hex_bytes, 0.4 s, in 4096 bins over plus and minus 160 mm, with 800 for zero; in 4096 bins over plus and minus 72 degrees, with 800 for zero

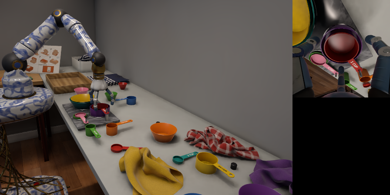R -243 428 1094, 0 100 0, 81 0 -58, 117, tips 0 -64 147, 61 35 146, -56 32 147. Base. Camera 503, 1 33 95, 100 -4 0

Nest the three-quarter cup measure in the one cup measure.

8538487567FF80079E331800800800800800800800800800800800800
